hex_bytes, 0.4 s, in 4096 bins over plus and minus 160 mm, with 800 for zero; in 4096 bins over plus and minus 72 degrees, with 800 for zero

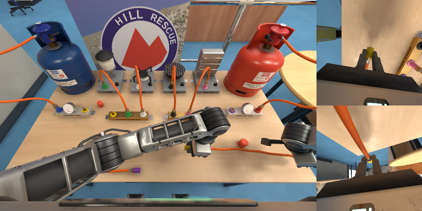R 544 519 129, 65 75 -11, 17 0 99, 17. L 122 505 162, -10 99 0, 3 1 100, 17. Base. Head 0 54. Camera 1323, 0 81 58, 100 0 0

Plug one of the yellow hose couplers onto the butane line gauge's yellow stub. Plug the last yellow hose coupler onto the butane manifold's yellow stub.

A2F922460861901887FF4966A4C64C7E564C84FFFF800800800800800
